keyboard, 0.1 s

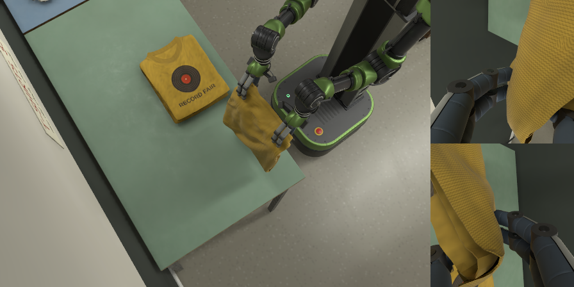R 80 1568 671, -49 60 -63, -53 -78 -33, 2, tips 0 -23 144, 12 -3 145, -12 -4 145. L 197 1566 488, -55 61 -56, 52 78 34, 3, tips 0 25 144, 12 5 144, -12 5 144. Base. Camera 2715, -1 96 29, 100 1 0

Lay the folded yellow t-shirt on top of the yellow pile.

R> x2 L> x3 B 7 1 -0.6
